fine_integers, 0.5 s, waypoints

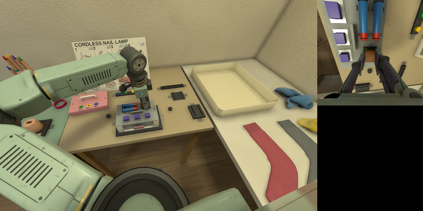R 644 -90 103, 12 -11 -99, 98 -12 13, 25. Base. Camera 230 -24 547, 63 -21 -75, -31 -95 0
64396,-9044,10253,22412,19658,213,2486,0,0,0

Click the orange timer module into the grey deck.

64604,-9241,9862,23688,20596,116,146,-9,13,2
